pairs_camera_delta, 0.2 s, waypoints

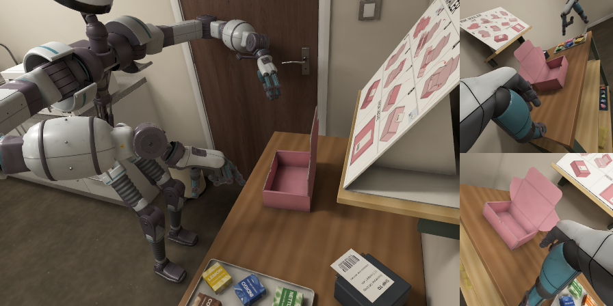R -34 100 842, 25 79 57, 96 -26 -6, 85, tips 21 -14 152, 22 129 153, 8 54 93. L 181 -257 1265, 24 91 35, -21 -30 93, 36, tips 21 -30 153, 30 -87 155, 5 -86 154. Base. Camera 1576, -16 -80 -58

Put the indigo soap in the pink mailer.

R: position x=+2 y=+6 z=-2 rotation rx=+0.5 ry=-0.3 rz=+0.2 grip=-1 thumb thumb_x=+0 thumb_y=+1 thumb_z=+0 index index_x=+0 index_y=+0 index_z=+0 middle middle_x=+0 middle_y=+0 middle_z=+0 | L: position x=+2 y=+4 z=-3 rotation rx=+0.4 ry=+0.0 rz=+0.1 grip=+1 thumb thumb_x=-1 thumb_y=+1 thumb_z=+0 middle middle_x=+0 middle_y=+1 middle_z=+0 | base forward=+28 left=-26 turn_left=+0.0
